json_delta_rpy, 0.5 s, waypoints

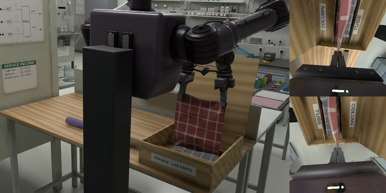R 480 -169 1148, 0 -9 -100, 100 3 0, 2. L 475 40 1141, 0 12 -99, -100 -3 0, 2. Base. Camera -807 -627 1544, 79 54 -28, 58 -82 4

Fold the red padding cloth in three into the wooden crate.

{"right": {"position": {"x": -23.3, "y": -0.4, "z": -22.2}, "rotation": {"roll": 0.1, "pitch": 0.0, "yaw": -0.5}, "grip": 0.00}, "left": {"position": {"x": -21.7, "y": 0.0, "z": -22.4}, "rotation": {"roll": 0.1, "pitch": 0.1, "yaw": -0.5}, "grip": 0.00}, "base": {"forward": -0.1, "left": -0.1, "turn_left": 0.0}}
